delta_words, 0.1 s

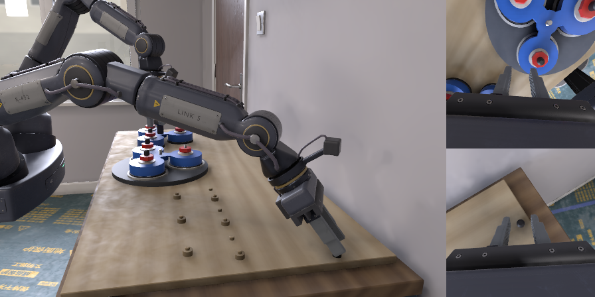R 192 315 554, 58 79 -17, -28 0 -96, 35. L -202 222 1094, 4 100 -3, -70 0 -71, 30. Base. Camera 358, 0 27 96, 100 0 0

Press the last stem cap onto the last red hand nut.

R right 1 down 9 tipaway 0 close 35 L right 27 away 48 tipnear 3 ccw 7 tipright 3 open 38 B500500500
